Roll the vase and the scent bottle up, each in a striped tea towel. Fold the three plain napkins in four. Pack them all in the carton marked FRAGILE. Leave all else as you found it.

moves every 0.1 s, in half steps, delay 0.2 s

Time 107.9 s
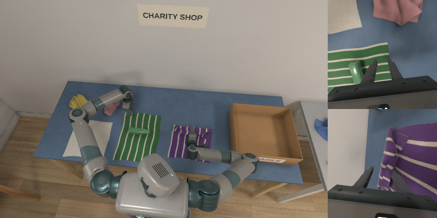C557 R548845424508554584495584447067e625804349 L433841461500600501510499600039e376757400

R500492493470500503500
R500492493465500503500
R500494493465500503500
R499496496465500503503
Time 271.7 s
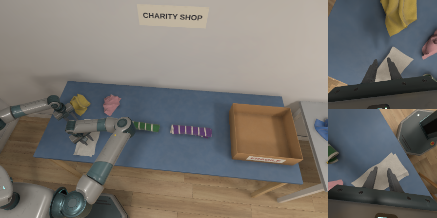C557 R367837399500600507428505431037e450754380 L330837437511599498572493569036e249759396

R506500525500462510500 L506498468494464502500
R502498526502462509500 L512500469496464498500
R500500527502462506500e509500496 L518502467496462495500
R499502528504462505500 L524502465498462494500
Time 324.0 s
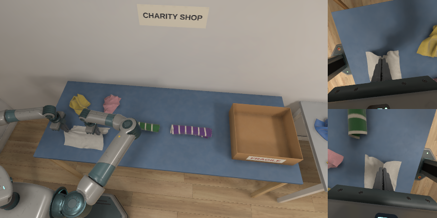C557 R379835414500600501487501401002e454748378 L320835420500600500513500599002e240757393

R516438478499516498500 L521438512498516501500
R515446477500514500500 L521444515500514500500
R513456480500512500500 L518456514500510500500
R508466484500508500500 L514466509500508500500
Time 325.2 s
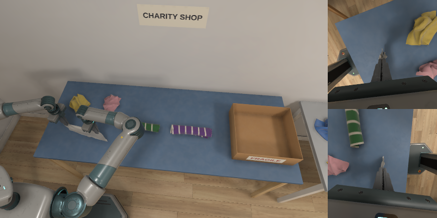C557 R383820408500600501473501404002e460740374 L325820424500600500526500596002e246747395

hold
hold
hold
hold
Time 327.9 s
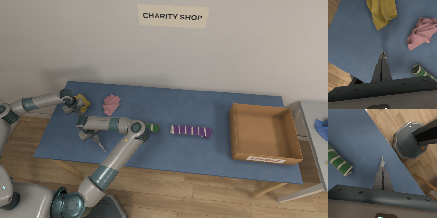C557 R387819389500600500418500443002e468737368 L353819438500600500582500557002e277748402

R495500486500534500500 L561500515502534499500
R491500492498534501500e491496504 L564500512502534499500
R489502496498536501500 L568500512502536499500
R489502498500536500500 L573502511502536499500
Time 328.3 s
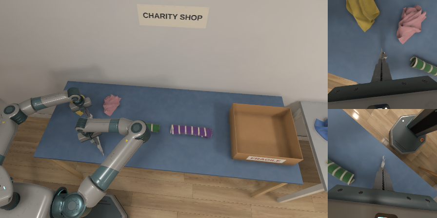C557 R386820386500600500407500462002e468737369 L364820441500600500593500538002e290749402

R489504498500536500500 L573504511502536499500e596504489
R488506497500536500500 L567506510502534499500
R485508496500534500500 L557508510502534499500
R480510497500530497500 L538510507502532499500
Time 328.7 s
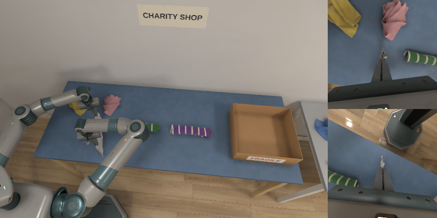C557 R385820386499600499401499484002e466736370 L378820444500600500599500516002e305750400

R474512499501526494500 L515512507501526494500
R459520498502516489500 L481518504502516489500
R443526500501508484500 L450526502503506483500
R431532501499502481500 L431532501500502480500
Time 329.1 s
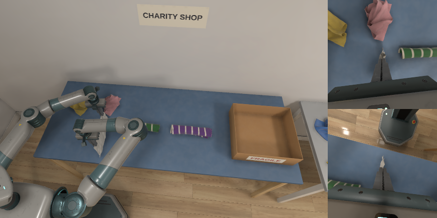C557 R381823386501600500400501503002e460737374 L384823445502600500600498497002e309752399

R431536501499500478500 L428536501499500478500
R438542501499500478500 L436540500499500478500e399540508
R446544500500500480500e386522542 L444544499499500478500e401542501
R448546501500500480500 L447546499499500478500
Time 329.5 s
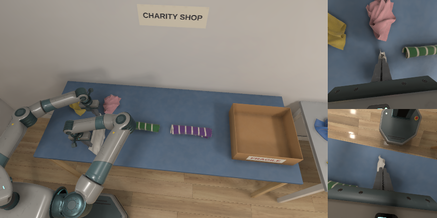C557 R370829387514599499401514505002e440740385 L373829446514599500599486495002e288759402

R448544501499500478500 L449546498498500477500
R447546499501498477500 L447546499498500477500
R446544500501498477500 L447544499497500475500
R446542500499500476500 L446540500498500474500
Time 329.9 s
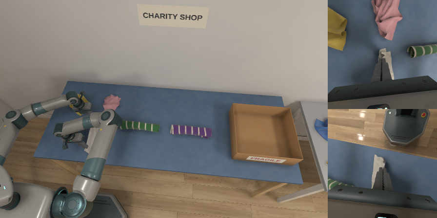C557 R360838387527596498404527505002e419745390 L363838446527596500596473495002e271767400

R446540500499500476500 L446540500498500474500
R446538500499500476500 L446538500498500474500
R446536500501500474500 L446538500498500474500
R447534499501500477500 L447534499501500477500e439544468
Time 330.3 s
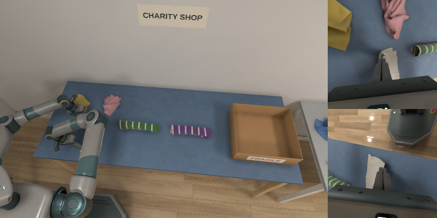C557 R351845387540592497408540504002e403750391 L354845447541591499591459496002e259775397

R450532500501498482500 L450530500500500480500
R460524500500498487500 L460522500499500486500
R473516500501500492500 L472518499500500490500
R486508498501500494500 L486508501
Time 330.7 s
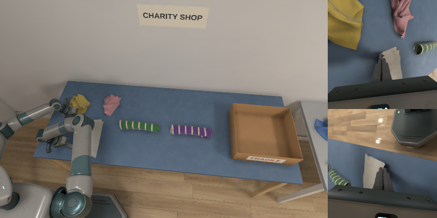C557 R340852388554584497416554504002e379759388 L343852447555584498584445496002e245785389

L496504498500500497500
hold
R502498499
hold
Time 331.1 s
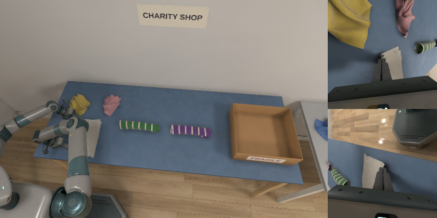C557 R337854388557582497418557504002e375761387 L340854448558582498582442496002e243786388

hold
hold
R503498498
R504498499 L503496498
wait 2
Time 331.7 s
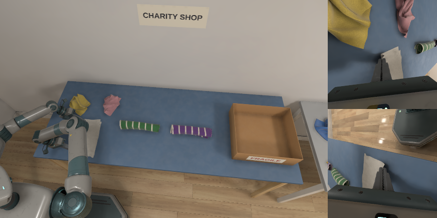C557 R338854388557582497418557504002e375761387 L340854448558582498581442496002e243786388

hold
hold
R502498499500500500520 L502498496500500500520
hold
hold
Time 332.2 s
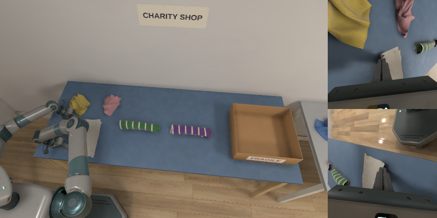C557 R338854388557582497418557504020e375761387 L341854448558582498581442496022e243786388

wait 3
R488494497501500504500 L489492498501500504500
R475488496502500509505 L477486499500500510505
R468480497501498514500e501482502 L466478501500496517500
R473472497500494520503 L463472500498494521503
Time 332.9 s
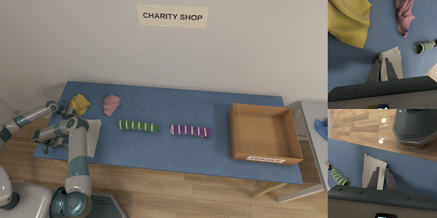C557 R337854388556583497417556504022e375760387 L339854447557582498582443496022e242785388

R496466501498486524500 L470466497496486525500
R517462503496478525503 L480460497495480526504
R540460503493474525500 L489460496493474525500
R552462504492474526503 L492460493493474525500e520450520
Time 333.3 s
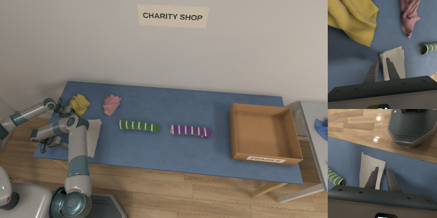C557 R332850388547588499412547500029e378756389 L334850448548588499588452500029e241780389

R558466504492474526500 L490466490493474525500e521452519
R558472504492474523500 L490470490493474525503
R555478504494472519500 L493478488491472522500
R553484508496468518500 L495482486490468517500
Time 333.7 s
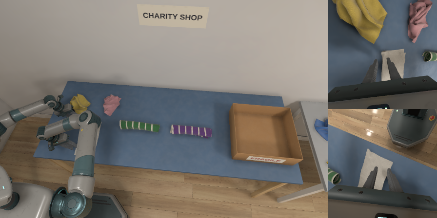C557 R342843390530595502406530481035e403748391 L331842447531595502593469519036e244768393

R556486511497466517500 L497486482491468512500
R558488514498466514503 L496488481491468512500
R559490516498466514500e593490481 L498490477490468510500
R557490520498466514500 L498490477490466510503
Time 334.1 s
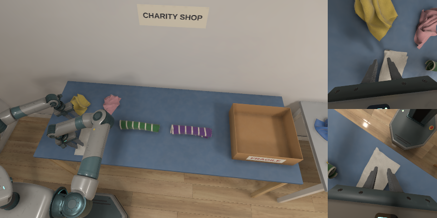C557 R352840392518598505409519462035e422746390 L330839444521598502590480538036e246765394

R557492523499466516500 L498490474490466510500
R553492525499468516500 L499490471491468512500
R548492524498468514500 L500492470491468512500
R539494523498466514500 L500494470491468512500
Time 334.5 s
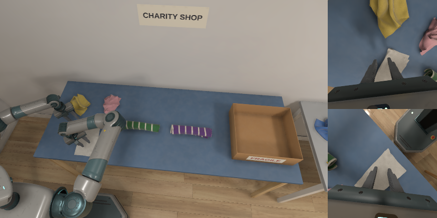C557 R362838396508599507419510443038e439745385 L329838440515599499581488558039e248763395

R529494523499466516500 L500494470492468509500e515490507
R519496523501466514503 L499496468492468509500
R508496521500466510500 L502496469492466506500
R501498522500464507500 L505498469495464504503
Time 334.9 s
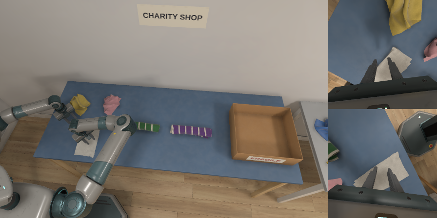C557 R369837400497600506432502427038e451746380 L330837435509600497568496573039e250761396

R497502522501464504500 L509500468497464500500
R495504524501464504500e498502501 L513502468498464497500
R493504525501464504500e497504502 L518504467498464497500
R496504528502464503500 L522504466498464497500
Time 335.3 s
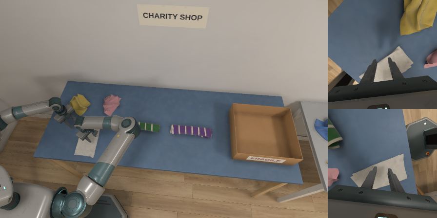C557 R369838405491600504450499413041e453748379 L331837430508600495550500587042e249762396

R494508529502464503500 L527508465498464497500
R495508531502464503503 L528508464499464496500
R495508531502464503500 L528510464500464497500
R496508528502468503500 L528508467499468498500
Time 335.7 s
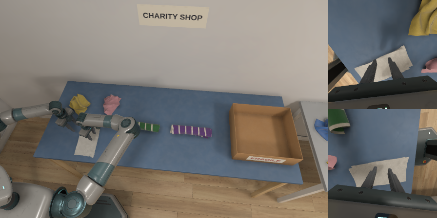C557 R368839409489599503469499405041e453748379 L334838425511599496531500595042e248763395

R495508521501474502500 L523508473499474498500
R497506517501482502500 L517506480499482498500
R497502510501490502500 L508502487499490498500
L504500492
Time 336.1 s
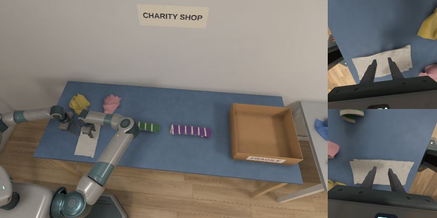C557 R367841415486599500490499400044e451751380 L340841419513599499509500600042e250766395

hold
hold
L499498498
hold
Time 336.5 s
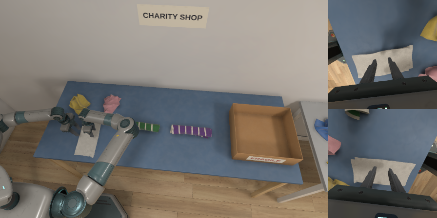C557 R367841416486599501493500400044e451752380 L340841418514599498507501600042e250766395

hold
L499498498
R498498497 L497498500
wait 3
R500504497 L499506496500500500503
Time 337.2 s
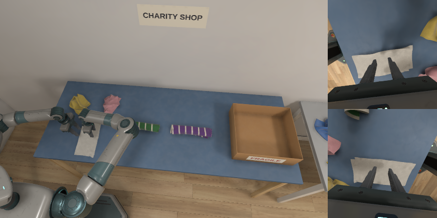C557 R367841416486599501493500400044e450752380 L340841418514599498507501600042e250766395

R498512497 L499514496
R498526497500500497500 L499526496501500502500
R496534498500500497503 L500534497e508514501
R495542496e483522507 L500542497
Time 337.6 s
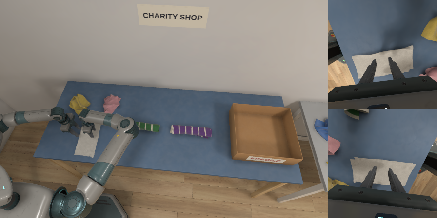C557 R366843416486599501493500400044e450753381 L340843418514599498507501600045e250767395

R498544497 L500544497
R498544497500502497500 L501544494501502502503
R498542497 L502542496
R496534495 L502534496
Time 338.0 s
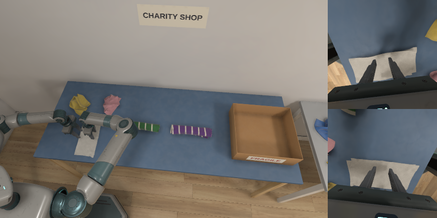C557 R366850416487599500493500400047e448757382 L340851418513599499507500600045e251771395

R498524497 L500524497
R499512498 L499512496
L500504497500500500497
hold
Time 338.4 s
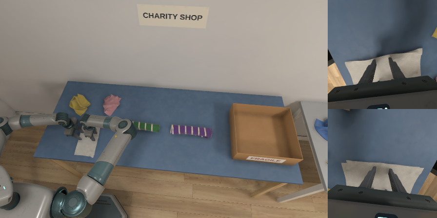C557 R365857416488599500492500400047e446760382 L340857417512599499508500600048e252774395

R500498497
L499498498
hold
hold
R499500498
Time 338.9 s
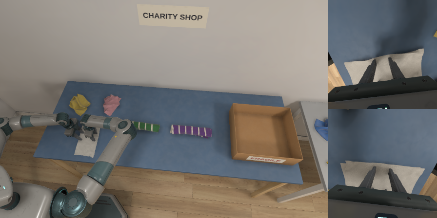C557 R365857416488599501492500400047e446760382 L340857417512599499508500600045e252774395

R499502498 L500502497503500500503
R499504498 L502504499
R499506498 L500504497500500500500
R499506498502500499490 L502504499500500500490
L502506499500500500490
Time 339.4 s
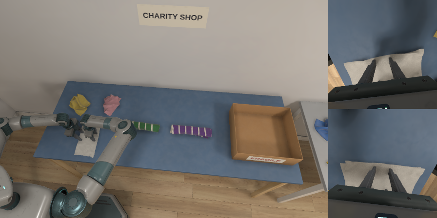C557 R365858416488599501492500400047e446761382 L340858417512599500508499600048e252775395

R500506497500500500497 L502504499500500500497
hold
L499506498
hold
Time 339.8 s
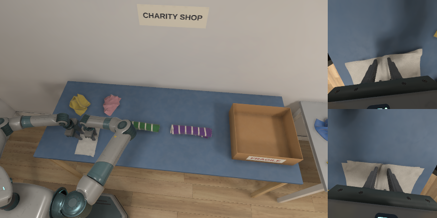C557 R365858416488599501493500400035e446761382 L340858417512599499508500600036e252775395

R500506497500500500490 L499506498500500500490
R500504497 L499506498500500500490
R500504497500500500497 L500506497500500500497
R500506497
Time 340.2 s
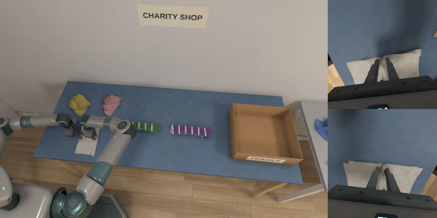C557 R365858416488599501492500400025e446761382 L340858417512599499508500600026e252775395

hold
L499504498
R500504497500500500490 L499504498500500500490
L499506498
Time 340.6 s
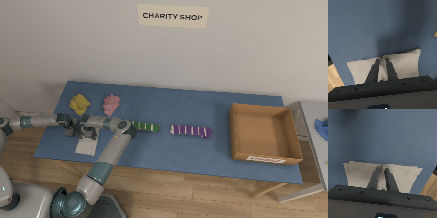C557 R365858416488599501492500400022e446761382 L340858417512599500508500600023e252775395

L499506498500500500497
hold
R500506497500500500494 L499506498500500500494
R500506497498500501494 L499504498500500500494
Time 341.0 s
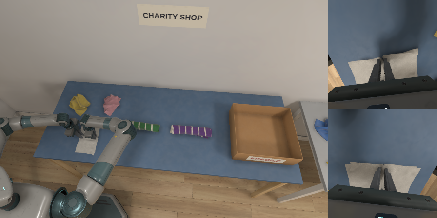C557 R365858416488599501493500400013e445761382 L340858418512599500508500600011e252775395

R502506499498500501495 L499506498
hold
hold
hold
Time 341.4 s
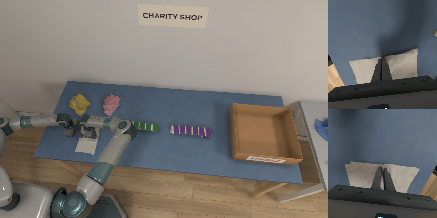C557 R365858416488599501493500400009e446761382 L341858417512599500508500600003e252775395

R500504497
hold
R500506497
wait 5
R502504499
L499506498
R500506497
hold
hold
hold
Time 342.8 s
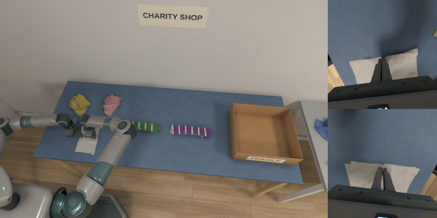C557 R365858416488599501492500400007e446761382 L341858417512599500508499600003e252775395

hold
hold
hold
R502504499
hold
R500506497
hold
hold
L499504498
hold
L499506498
hold
R502504499
hold
R500506497
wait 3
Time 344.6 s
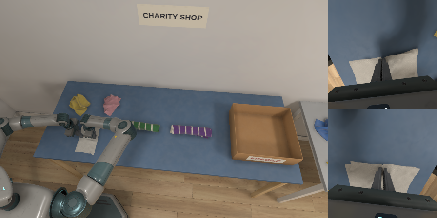C557 R365858416488599501492500400007e446761382 L341858417512599500508499600003e252775395

hold
hold
hold
hold
R502504499
hold
R500506497
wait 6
R502504499
L499504498
hold
hold
R500500497 L499500498
R500494497 L499494498
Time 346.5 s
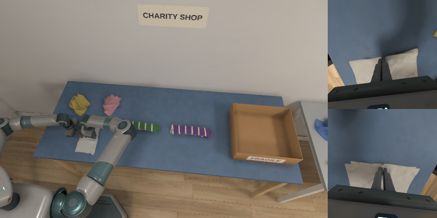C557 R365858416488599501493500400007e446761382 L341858417512599500508500600003e252775395

R500486497 L499486498
R503478498 L499476498
R500470497502500499500 L500468497
R500466497 L499466496
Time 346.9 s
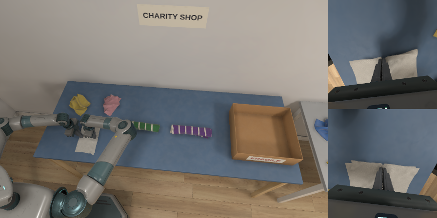C557 R365856416488599501492500400003e446760382 L340856418512599499508500600003e252774395

R500466497 L500468497
R500468497 L499470498499498498500
R500474500 L499474498
R499482498 L499480498
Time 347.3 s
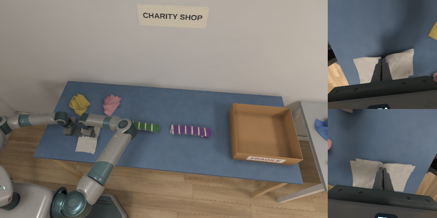C557 R365851416488599501493501400003e447757382 L340851417512599500508499600003e251771395

R500490497
hold
hold
hold
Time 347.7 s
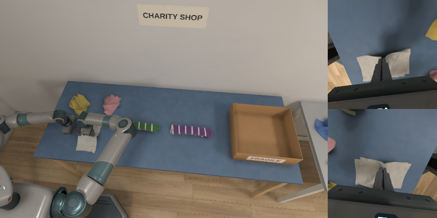C557 R365848416488599501492500400003e447756382 L340848417513599499507500600003e250770395

hold
R499490498 L500490497
R500480497 L500480497
R500466497 L500466497501502502500
R500458497 L500458497
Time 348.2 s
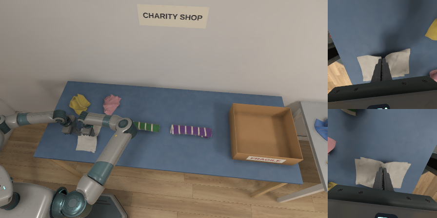C557 R365846416488599501492500400003e448755382 L340846417513599499507500600003e250769395

R500450497e502470499 L500450497e505486504
R500446497e502466499 L500446497e501468504
R500444497e503464498 L499444496498502501500
R500444493498500501500 L501442494
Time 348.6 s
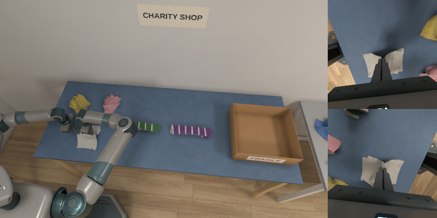C557 R365838416488599502492501400003e448749381 L341838417512599499508500600003e250765396

R503444490 L501444492
R502446486 L504446489
R503448483 L503450483
R503452480 L503452480
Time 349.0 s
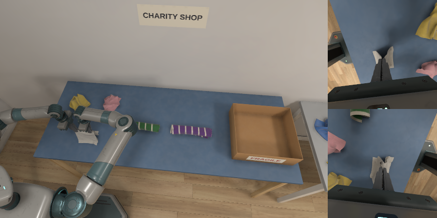C557 R365828414488599501492500400003e450744380 L341828416512599499509500600003e250759397

R503462483 L503462483
R503472488 L502472486
R501484492 L501484492
hold
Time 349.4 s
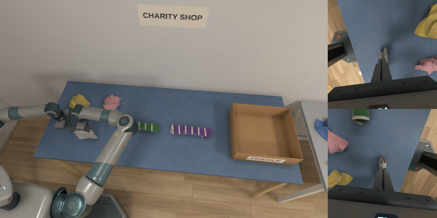C557 R366821412488599501492500400003e452740379 L341821414512599499508500600003e250755397

hold
hold
hold
hold
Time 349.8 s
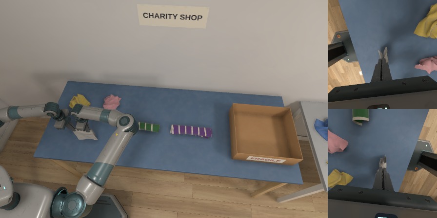C557 R366820411488599501492500400003e452739379 L341821413512599499509500600003e250754397

hold
hold
hold
hold
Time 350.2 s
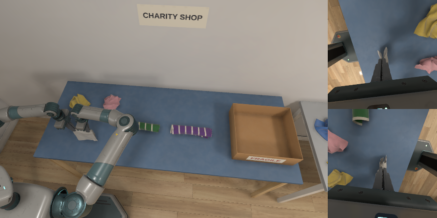C557 R366820411488599501492500400003e452739379 L341821413512599499509500600003e250754397

hold
hold
hold
hold
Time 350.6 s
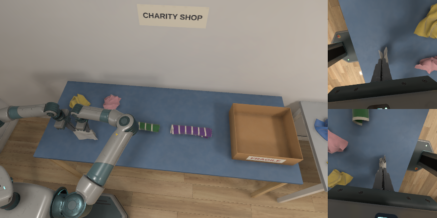C557 R366820411488599501492500400003e452739379 L341821413512599499509500600003e250754397

hold
hold
hold
hold
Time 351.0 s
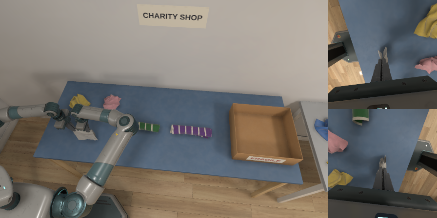C557 R366820411488599501492500400003e452739379 L341821413512599499509500600003e250754397

hold
hold
hold
hold
